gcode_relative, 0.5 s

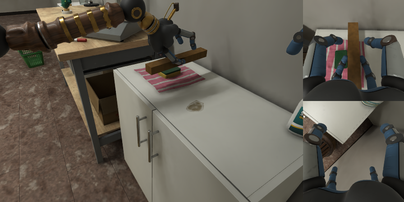R 765 -278 295, 1 2 -100, -3 -100 -2, 195, tips 0 -110 179, 109 0 179, 0 109 179, -109 0 179. L 847 266 134, 76 2 -65, 48 -70 54, 77, tips 0 57 179, 57 0 179, 1 -39 183, -41 1 184. Camera 354 -333 414, 41 71 -57, 86 -50 0

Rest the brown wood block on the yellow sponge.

T1 G91 G1 X0.0 Y0.5 Z0.1
T2 G91 G1 X3.8 Y61.3 Z-41.0 A-0.2 B0.0 C2.9 S61.6
